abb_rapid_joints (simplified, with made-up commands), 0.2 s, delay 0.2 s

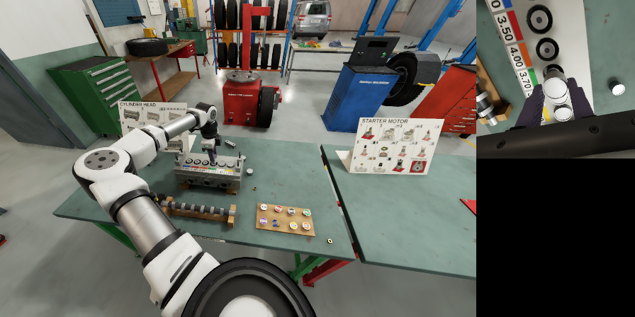R joints -64 101 97 87 78 82 68, 776 204 969, 2 -1 -100, 100 1 2, 34. Torso joints 683. Base. Camera 251 12 1478, 71 10 -69, 14 -99 0
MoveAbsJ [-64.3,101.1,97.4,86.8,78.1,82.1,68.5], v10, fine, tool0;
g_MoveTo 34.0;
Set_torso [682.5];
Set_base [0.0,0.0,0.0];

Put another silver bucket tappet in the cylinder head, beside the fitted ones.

MoveAbsJ [-64.6,100.7,97.8,86.9,78.4,82.0,69.2], v10, fine, tool0;
g_MoveTo 0.4;
Set_base [-0.2,-0.2,0.0];
